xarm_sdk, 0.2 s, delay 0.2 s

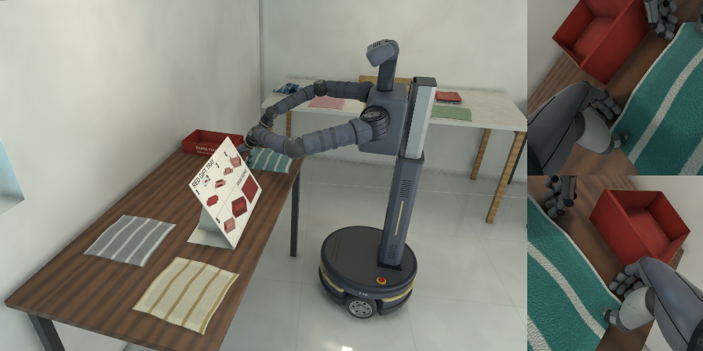R 697 -87 796, -3 -1 -100, 92 38 -3, 29, tips 15 25 124, 21 68 125, 4 70 125, -12 68 122, -28 70 109. L 686 105 796, -3 2 -100, -93 36 4, 29, tips 15 -26 124, 21 -69 125, 4 -69 125, -13 -68 121, -28 -70 109. Base. Camera 58 1694 1703, 27 -82 -50, -95 -31 -1
right.set_servo_cartesian([697.3, -86.5, 795.6, -178.0, -0.1, 112.6])
right.set_gripper_position(259)
right.move_thumb(14.8, 24.7, 123.7)
right.move_index(20.8, 68.4, 124.8)
right.move_middle(3.9, 69.6, 125.0)
right.move_ring(-12.1, 67.7, 121.8)
right.move_little(-27.8, 69.6, 108.9)
left.set_servo_cartesian([686.1, 104.8, 796.0, 178.0, 0.2, -111.0])
left.set_gripper_position(254)
left.move_thumb(14.9, -25.7, 124.0)
left.move_index(21.2, -69.3, 125.0)
left.move_middle(3.7, -69.3, 125.0)
left.move_ring(-12.6, -67.9, 121.3)
left.move_little(-28.1, -69.8, 109.2)
base.move(0.0, 0.0, 0.0)

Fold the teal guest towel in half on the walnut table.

right.set_servo_cartesian([694.3, -87.9, 793.4, -178.1, -0.2, 112.6])
right.set_gripper_position(0)
right.move_thumb(17.8, 53.6, 114.6)
right.move_index(20.8, 53.6, 120.9)
right.move_middle(3.9, 61.3, 122.8)
right.move_ring(-12.1, 63.4, 121.8)
right.move_little(-27.9, 64.6, 109.0)
left.set_servo_cartesian([682.4, 105.9, 794.4, 178.0, 0.1, -111.0])
left.set_gripper_position(1)
left.move_thumb(17.7, -54.3, 114.3)
left.move_index(20.2, -54.6, 120.9)
left.move_middle(4.7, -60.8, 122.8)
left.move_ring(-12.6, -63.2, 121.3)
left.move_little(-27.4, -65.7, 109.2)
base.move(-0.3, 0.0, 0.0)
